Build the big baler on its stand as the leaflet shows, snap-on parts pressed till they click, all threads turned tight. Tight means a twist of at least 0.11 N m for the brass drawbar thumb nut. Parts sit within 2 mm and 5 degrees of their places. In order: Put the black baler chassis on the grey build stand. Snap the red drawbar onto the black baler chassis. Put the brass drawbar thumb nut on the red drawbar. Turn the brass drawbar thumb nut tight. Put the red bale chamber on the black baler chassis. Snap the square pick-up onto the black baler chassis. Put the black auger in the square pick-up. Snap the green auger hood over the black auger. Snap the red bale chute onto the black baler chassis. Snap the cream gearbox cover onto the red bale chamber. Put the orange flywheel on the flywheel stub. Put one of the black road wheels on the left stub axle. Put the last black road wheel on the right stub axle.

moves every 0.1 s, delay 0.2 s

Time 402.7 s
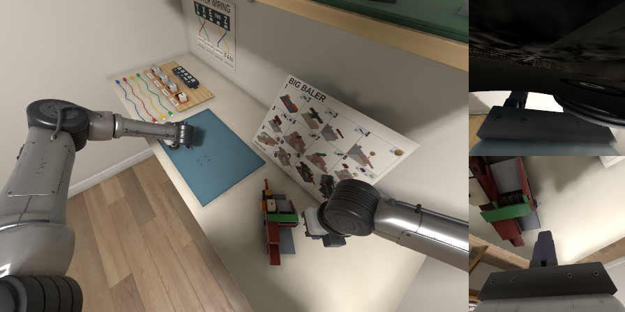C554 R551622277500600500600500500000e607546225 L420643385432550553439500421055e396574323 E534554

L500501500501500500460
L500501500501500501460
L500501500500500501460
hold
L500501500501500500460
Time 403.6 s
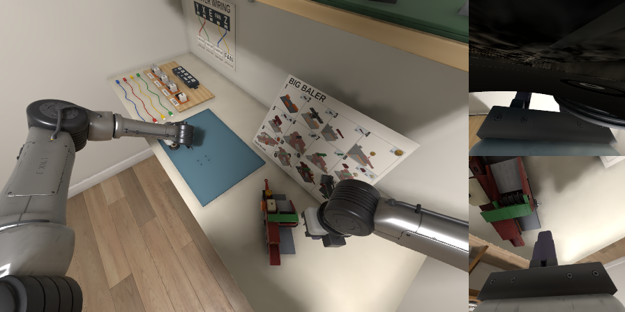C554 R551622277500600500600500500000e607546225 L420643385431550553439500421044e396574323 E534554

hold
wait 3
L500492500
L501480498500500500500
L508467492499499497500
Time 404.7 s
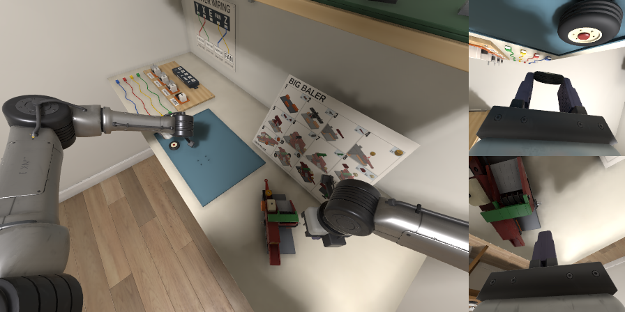C554 R551622277500600500600500500000e607546225 L425629380435556551440503420044e391570321 E534554

L546494450490491474500e498494499
L547498449489490474500
L547500449489490474500
L547502448488490474500
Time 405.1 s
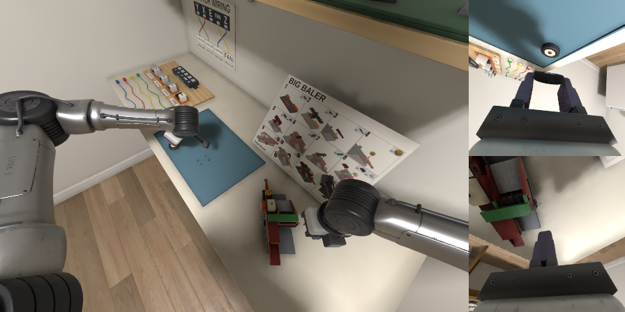C554 R551622277500600500600500500000e607546225 L446624358457583535454513412044e390566320 E534554

L547503448487490475500e506501503
L548503448486489476500e507501504
L548502448485488476500e510505505
L548501448484488477500e511508505
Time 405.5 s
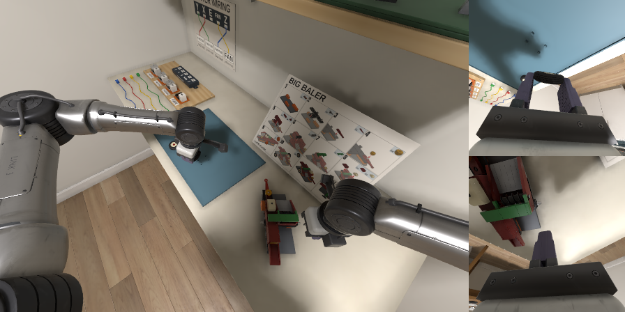C554 R551621277500600500600500500000e607545225 L466625336486598516472511405044e392566321 E534554

R500500501 L548500448483489477500e511506505
R496503503 L548501447482489478500
R491501507 L548499447481489479500
R482504515 L548500448480489480500
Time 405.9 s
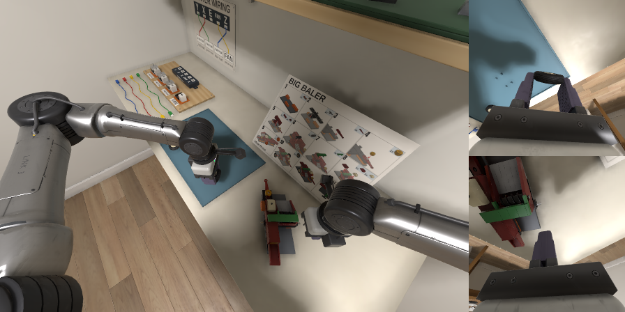C554 R551622278500600500600500500000e606546226 L486625315517598493490495401044e397570324 E534554

R476506521 L547500449481490481500e522518507
R473510522 L542502453484492485500e526515508
R476514520 L536505460488495489500
R485517512 L524513473493497494500
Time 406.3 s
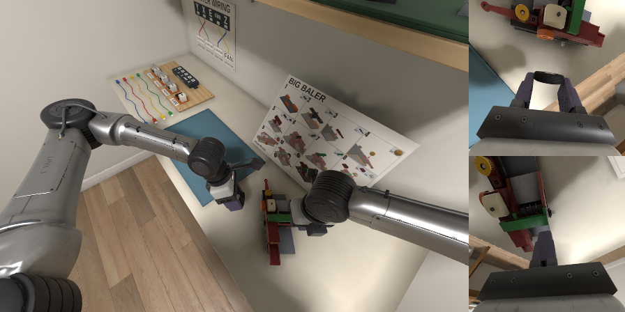C554 R542625285500600500600500500000e599548236 L505626294544586474499472404044e407577327 E534554

R494515504 L513519484497499497500
R499514500 L505519493
R500512500 L502513498499500499500
R500514500
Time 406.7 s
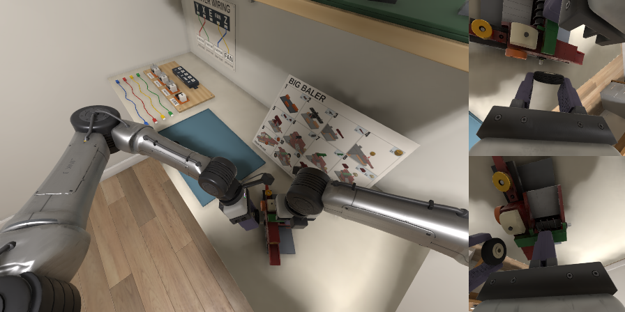C554 R538630288500600500600500500000e596552240 L512632286549582470499466406044e414583329 E534554

R500515499 L499502500
R500516499
hold
L498500500
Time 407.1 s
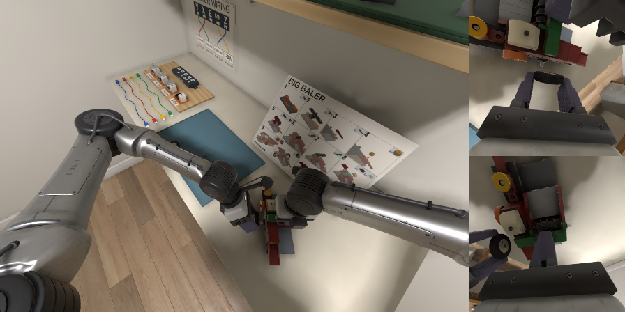C554 R538630288499600500600501500000e596553240 L513634286550581469499465406044e414584328 E534554

hold
L498501500
L499506499
L499513499
L499518500
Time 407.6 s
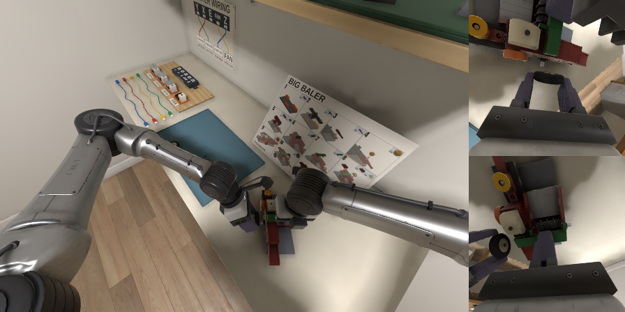C554 R538630288499600500600501500000e596552240 L512634287550581469499465406044e413585328 E534554

L499518500
L500513500
L500507500
L501503500
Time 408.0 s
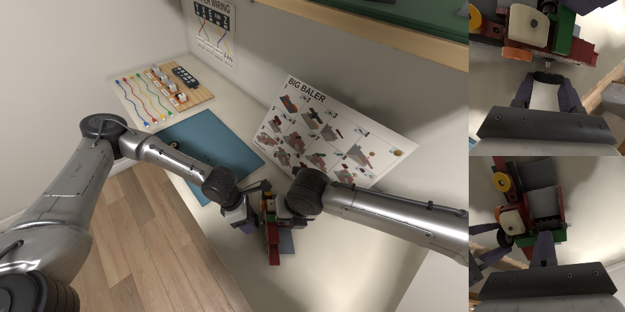C554 R538630288499600500600501500000e596552240 L513641286549581469499465406044e414589328 E534554

L503501499501500500500
L505500499
L506500499
L507500500
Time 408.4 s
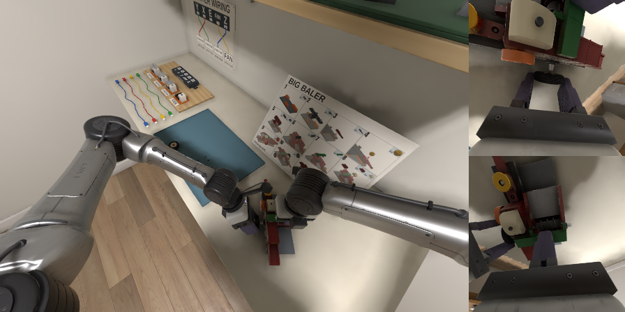C554 R538630288499600500600501500000e596552240 L514643286550581470499466406044e416590328 E534554

R499516499 L509500500
R498516499 L509500500
R497516499e495506506 L511500500
L511500500
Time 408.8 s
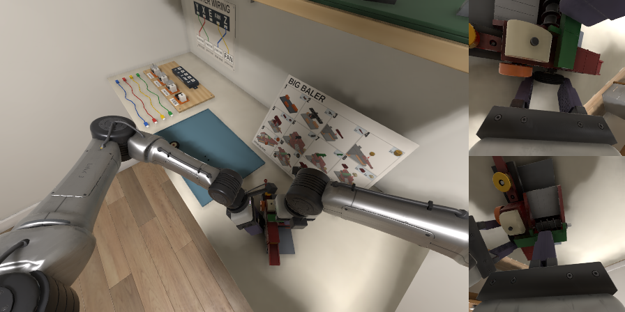C554 R538630288500600500600500500000e596552240 L517643286549582470499466406044e419590328 E534554

L511500500500499499500
hold
hold
R499516499 L508501500
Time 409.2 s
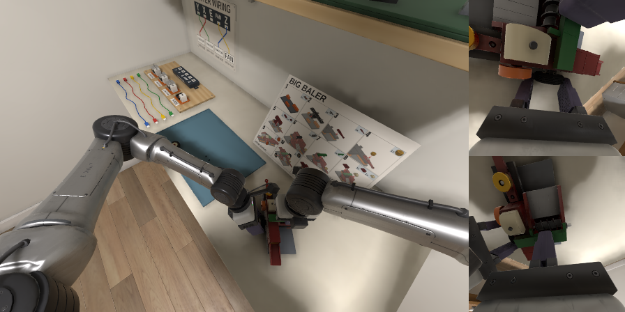C554 R538630288501600500600499500000e596551240 L517643286548582470499466406044e420590329 E534554

R500516499 L505500500
L501500500e499498500
L498500500
L496500500
L495500500
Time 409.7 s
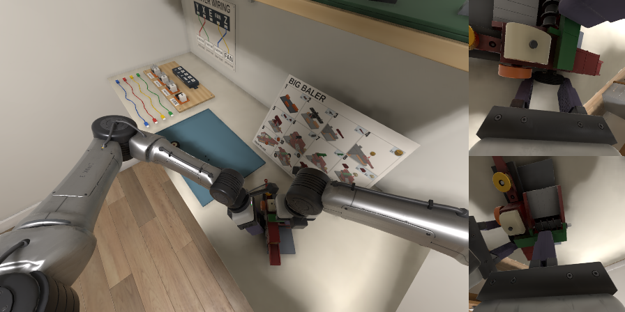C554 R538630288500600500600500500000e595551240 L517643286549582470499466406044e419589329 E534554

hold
hold
L497500500
L499500500500500500511
hold
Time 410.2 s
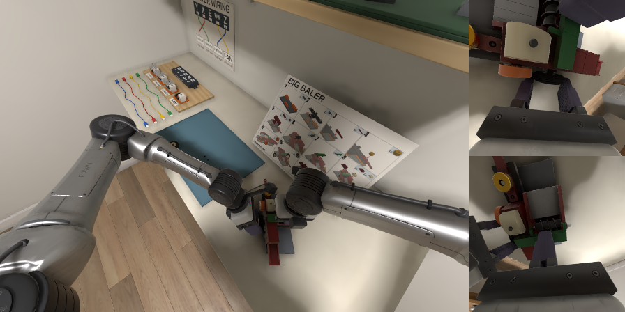C554 R538630288499600500600501500000e595552240 L517643286550582470499466406044e418589328 E534554

hold
L499500500
hold
hold
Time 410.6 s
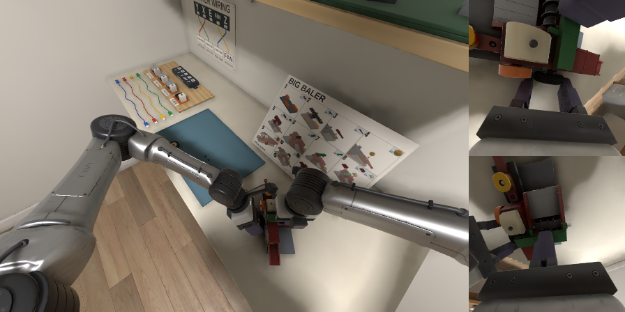C554 R538630288499600500600501500000e595552240 L517643287550582470499466406054e419589328 E534554

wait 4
L498501499
hold
hold
hold
R500511499 L497497500
R500505499 L494494502
R500494499 L492487504
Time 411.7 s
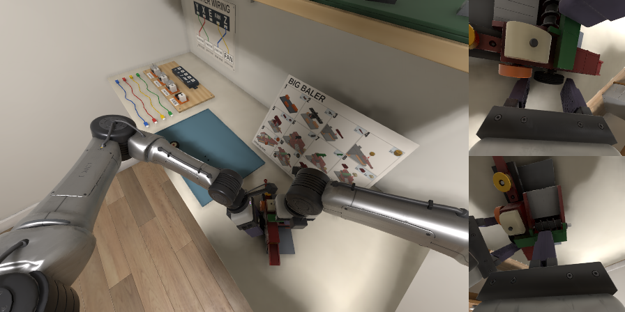C554 R538630288500600500600500500000e595552240 L517643286550582470499466406055e418589328 E534554

R500480502 L491479505
R501465514 L494464504
R502461527 L497452503
R502473538e484491512 L499453502e498472502
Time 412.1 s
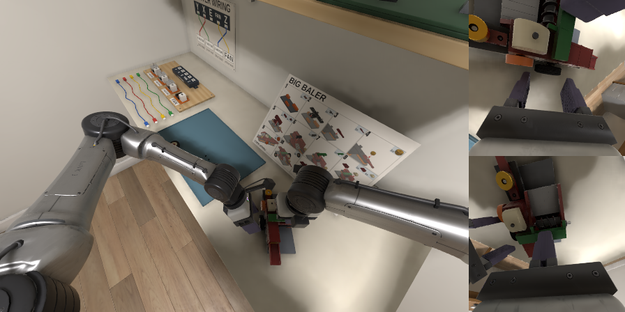C554 R538624289500600500600500500000e595548240 L514635288550582470499466406055e414584329 E534554

R502489543e480501518 L500462500
R502499539 L500475499
R502501531 L500485499
R501501520 L500493500
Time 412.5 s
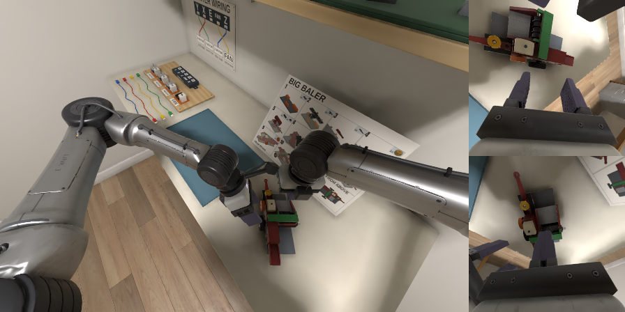C554 R539615305500600500600500500000e588547245 L513617288549582470499466406055e413574329 E534554

R501501513 L500498500
R500501506
hold
hold
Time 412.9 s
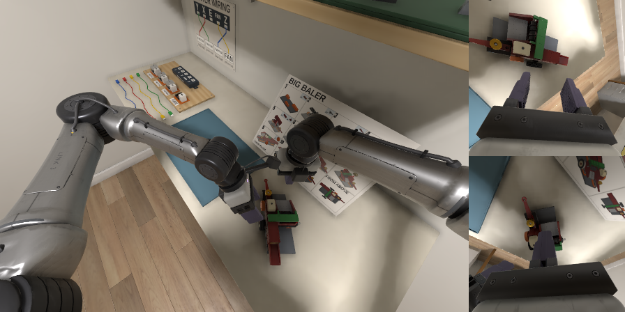C554 R539615313500600500600500500000e585549248 L513614288549582470499466406055e413573329 E534554

hold
hold
L501501501
L502501501
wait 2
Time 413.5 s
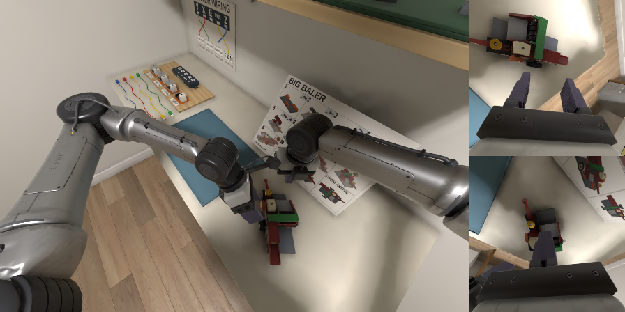C554 R539615313500600500600500500000e585549248 L513614289550582470499466406055e413573329 E534554

hold
B500500503
L500500500 B500500511
B500500524
B500500537
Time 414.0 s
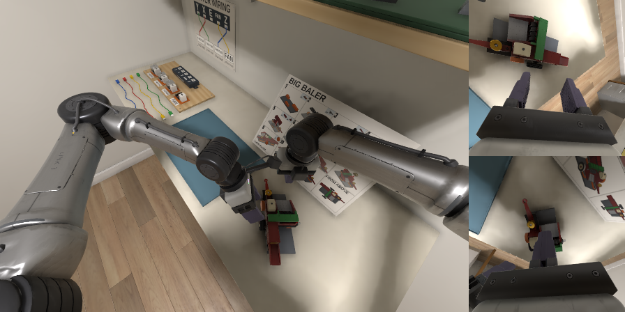C554 R539615313500600500600500500000e585549249 L514614289550582470499466406055e413573329 E534554

B500500548
B500500558
B500500566
B500500572
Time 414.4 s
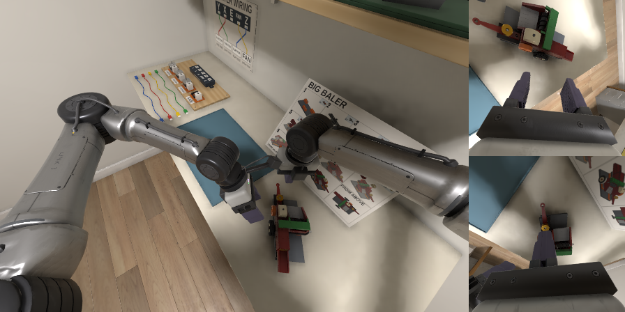C554 R539615313500600500600500500000e585549248 L514614289550582470499466406055e413573329 E534554

B500500576
B500500579
B500500579
B500500576
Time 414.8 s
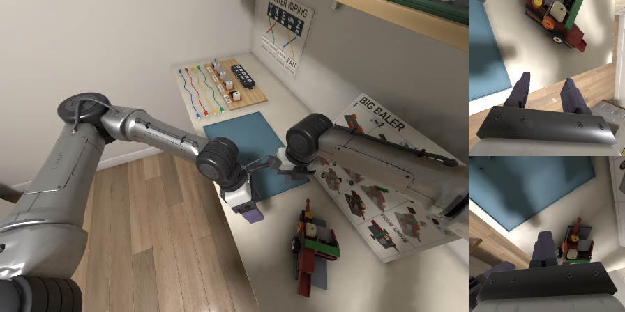C554 R539615313500600500600500500000e583549252 L514614289550582470499466406055e409573327 E534554

B500500571
B500500565
B500500557
B500500546
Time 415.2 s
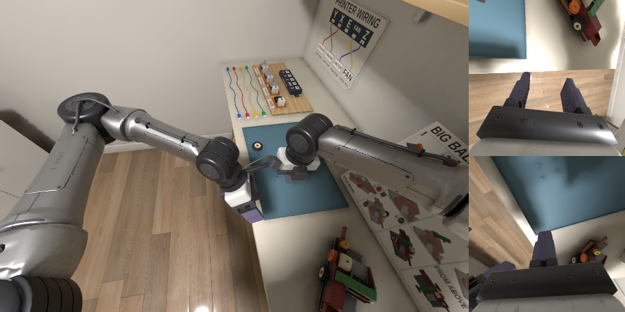C554 R539615313500600500600500500000e584549251 L514614289550582470499466406055e410573328 E534554

B500500535
B500500523
B500500510
hold
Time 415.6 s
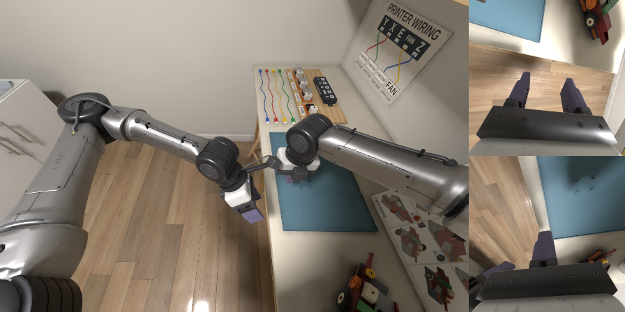C554 R539615313500600500600500500000e585549249 L514614289550582470499466406055e413573329 E534554

hold
R502500506501498500540 B500500501
R504500513502495500540
R506500518504488499540
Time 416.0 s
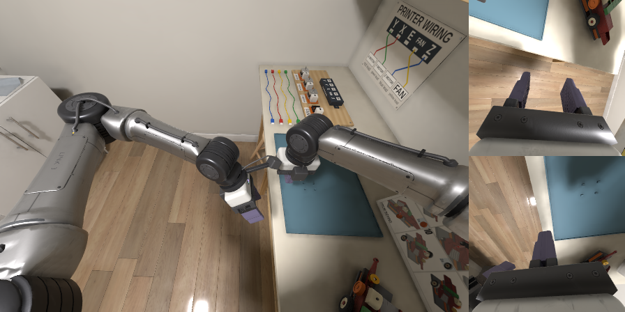C554 R539615313500600500600500500000e585550249 L514614289550582470499466406055e413573329 E534554

R508500520506480499540
R508501520508474498540
R506501519510472497540e501503500
R506500518511471495536
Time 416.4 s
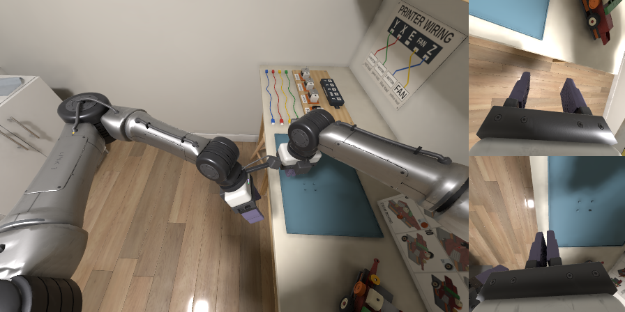C554 R542615320500600505599499517010e584552250 L514614289549582470499466406055e414573329 E534554

R506499518510470494500
R506500518510471493500
R506500518510471492500
R507500517510472491500e502502499
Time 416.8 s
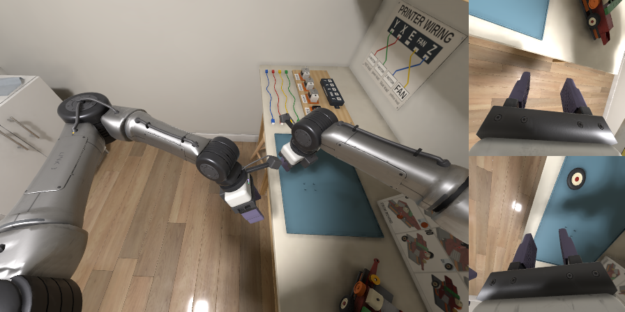C554 R544615328501598520582488556046e585554250 L514614289550582470499466406055e413573329 E534554

R507500517510472490500e501501500
R507499518509472489500e500501500
R506500518509472488500
R506500518510473487500
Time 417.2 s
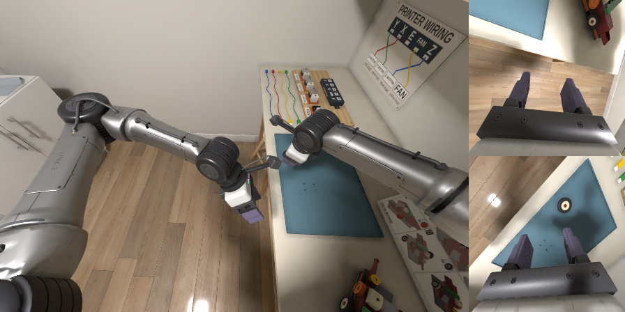C554 R547615337502593536545467583055e585556250 L514614289550582470499466406055e413574329 E534554

R506501517510474486500
R506501517509474485500
R506502517509474484500e498502502
R506503517509475483500
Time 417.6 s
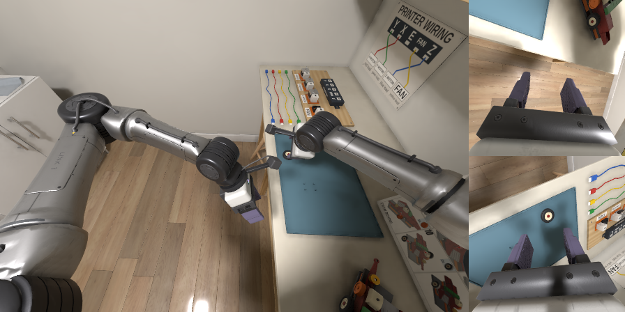C554 R550615343502588548508452587055e585557250 L514614289549582470499466406055e414574329 E534554

R506503517510476482500
R506505516509477482500
R506506516509477481500
R505507515509478480500
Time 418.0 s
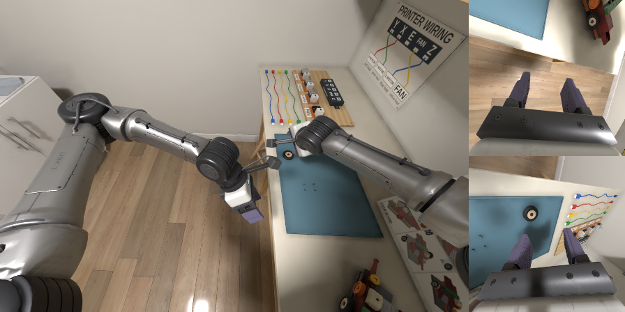C554 R552617351503578562459444572055e584560251 L514614289550582470499466406055e414574329 E534554

R505509513509479479500e495502503
R503512510509479478500
R502513508509480477500
R502515505509481477500
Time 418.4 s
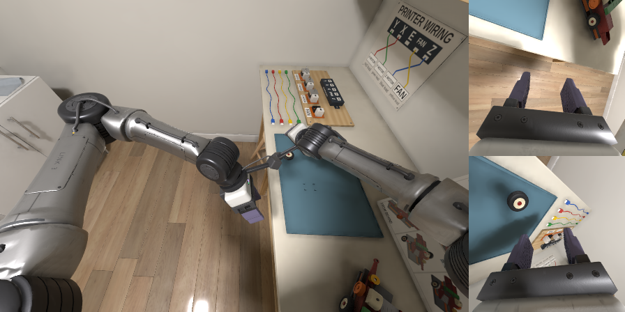C554 R555620357503569573424455546055e582561253 L514614289549582470499466406055e414573329 E534554

R501515503509483477500
R500516501508485478500
R500517500507487480500
R500521500506490485500
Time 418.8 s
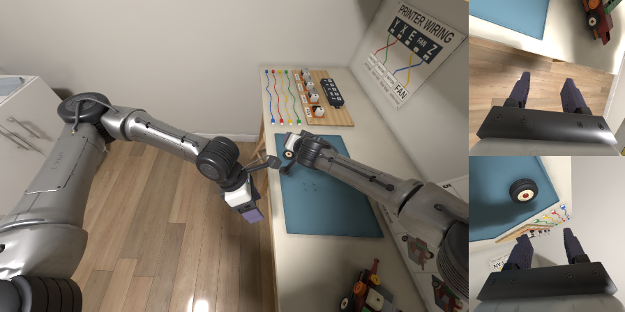C554 R555626359504557582403481518055e582566253 L514614289550582470499466406055e413573329 E534554

R500522500504494490500
R500518500
R500512501
R501506501500500500500
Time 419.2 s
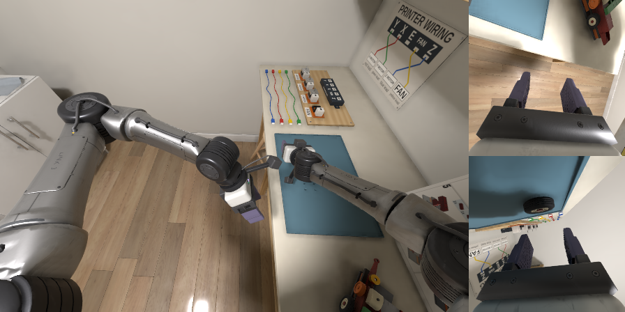C554 R555635359504550586400500505055e582575253 L514614289549582470499466406055e413573329 E534554

hold
hold
hold
hold
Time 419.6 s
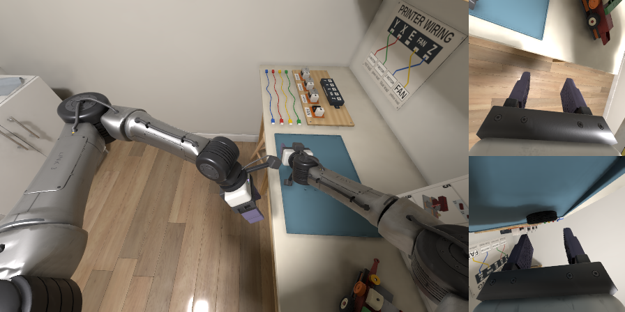C554 R555637360504550586400500504055e582576253 L514614289550582470499466406055e413573329 E534554

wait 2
R501504500
R501509500
R501513500
R500514500
R500511500
R500506500
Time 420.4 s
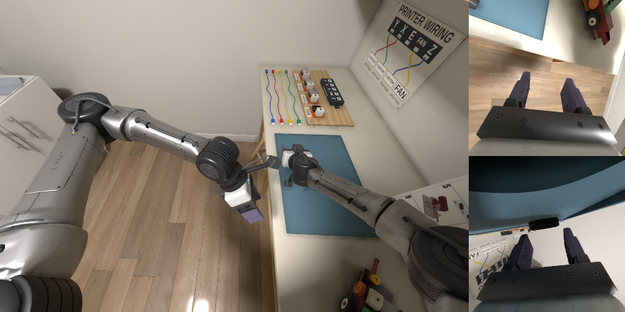C554 R556641360504550586400500505055e581580253 L514614289549582470499466406055e413573329 E534554

R500502501
hold
R500500500
R500500499500500500460
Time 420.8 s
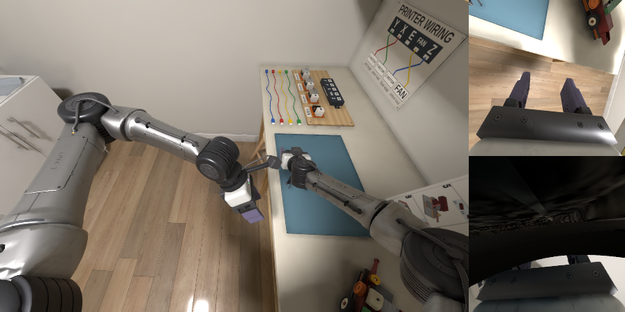C554 R555643360504550586400500505055e581581253 L514614289550582470499466406055e413573329 E534554

R500500500501500500460
R500500500501500500460
hold
hold
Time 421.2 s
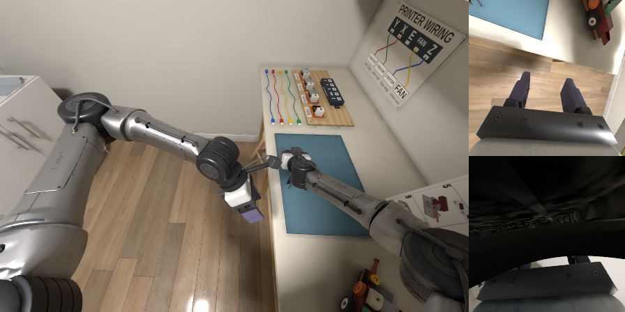C554 R555643360504550587400500504055e581582253 L514614289550582470499466406055e413573329 E534554

R500500500499500500460
R500500500499500500490
R500500500500500500490
R500500500500500500490
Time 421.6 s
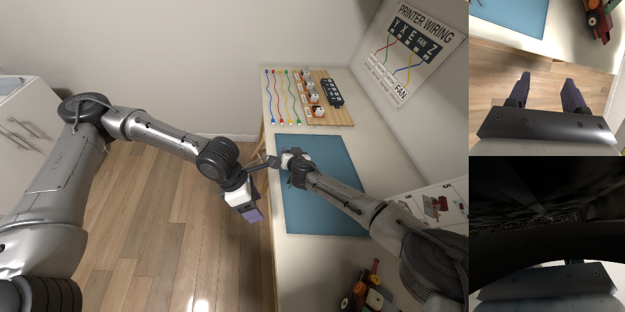C554 R555643360504550587400500505045e581582253 L514614289550582470499466406055e413573329 E534554

hold
hold
hold
hold
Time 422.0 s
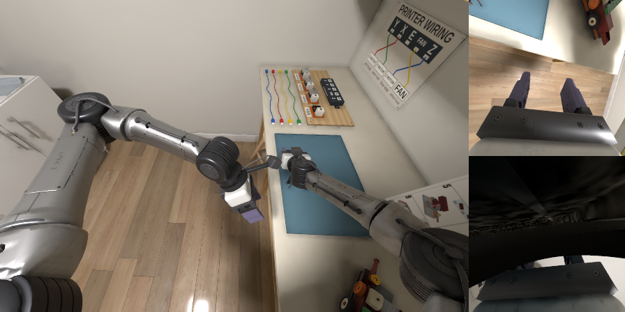C554 R555643360504550586400500505045e581581253 L514614289550582470499466406055e413573329 E534554

R500491500 L504500495500500500460
R501479499 L510501488500502499460
R504463495500501502500 L519502477502507498460
R507453487499503506500 L527503467503512496460
R513454472497506512500 L534503458504518493460
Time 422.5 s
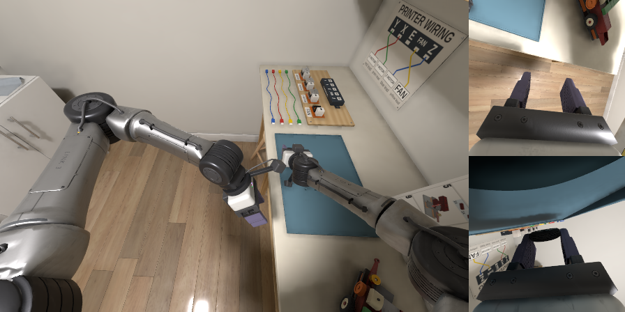C554 R556635359504550586400499505045e584574252 L518614284549581469495467406044e420574330 E534554

R519462457495508518500 L537504453505523491464e560506500
R523474447494511524500 L538504449506525489500e561506497
R525484442493513527500 L539503450505524488500e562508491
R525494439492515528500 L538503450505524488500
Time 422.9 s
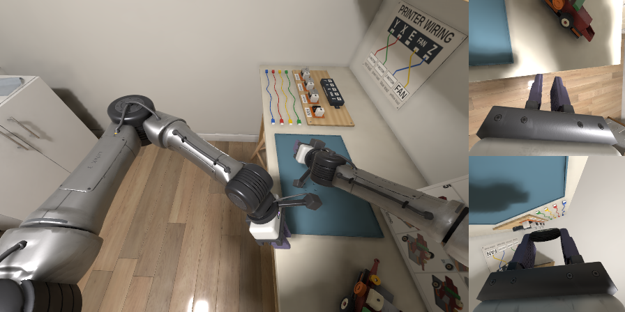C554 R562619346502555584403480515045e594562244 L531616267548579461467475409013e438576331 E534554

R525499438491515527500 L538503451505523487500
R525501438491516527500 L535503456504520488500
R524502438491517526500 L530503462504517489500
R522503437490517526500 L524502469503512492500
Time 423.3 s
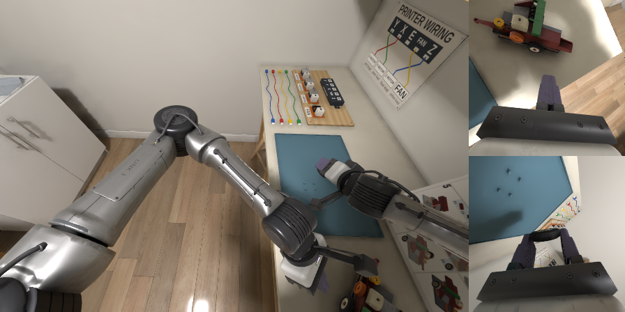C554 R572616320496563577423448538045e612558222 L547617246546574450435490425000e464580326 E534554

R520502436489518526500 L519502476501507495500e526503486
R519502435489518525500 L513501484e518499490
R517502435489519524500 L507501491500501499500e510500494
R515503435488519524500 L503501496
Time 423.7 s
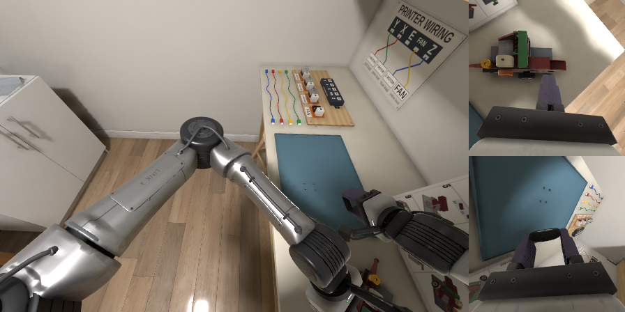C554 R583617290488572568464433565045e624560189 L558618233545571445423500436000e481583318 E534554

R514503434487520523500 L501500499
R513502434487520522500
R512502433487520522500 L501500500
R512503433486521521500 L506501499
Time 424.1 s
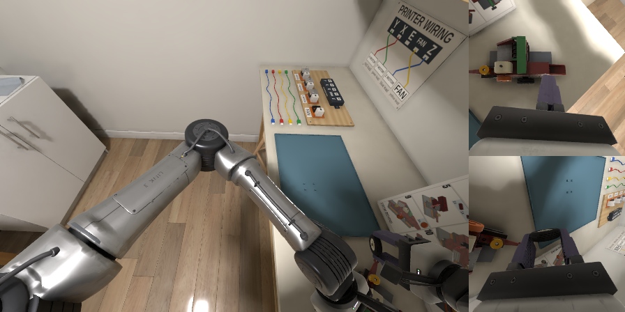C554 R589617263482578560507441580045e625563160 L559618232545570445423500436000e482583318 E534554

R511504433485521520500 L514502497
R511505434485521519500 L527503494
R511507435486520517500 L539505491
R510514442489515513500e465525446 L546507490
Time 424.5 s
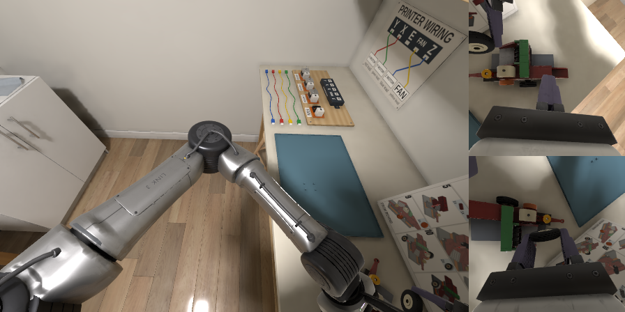C554 R594619235475583550546465581045e616571131 L565619231545571445423500436000e487584315 E534554

R508521453492510509500 L545509490
R504527474495506505500 L530513494
R501530490 L515517498
R500524499 L505518501
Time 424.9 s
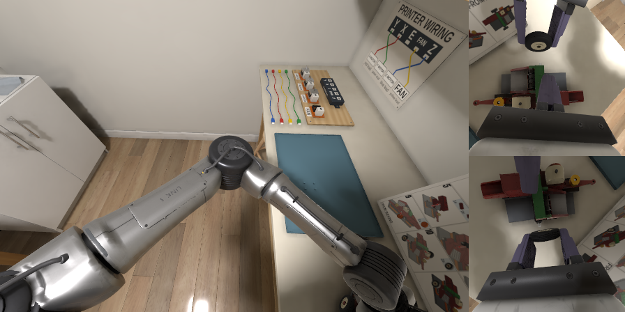C554 R597626215471585544563482575045e605578114 L582623227545570445423499436000e498587305 E534554

R500515500 L501515501
R501506500 L499513500e500503499
L498514500
L497515500
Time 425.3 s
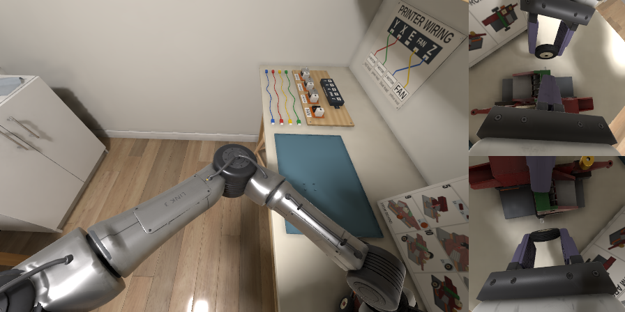C554 R597633215471585544564483575045e605578115 L583627227546570445423500436000e498590304 E534554

L496515500
hold
R498500499500500501500
hold
